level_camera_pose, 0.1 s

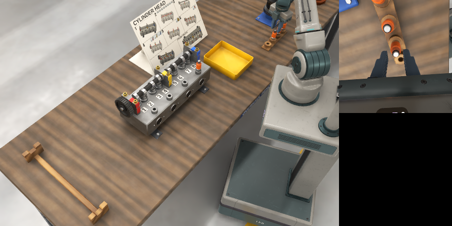R 552 1214 1476, 0 100 -1, 60 -1 -80, 29. Base. Camera 1312, 0 80 61, 100 0 0
R638803619500600499560499420029 B500500500

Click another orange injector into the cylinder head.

R638806619500600499561499420029
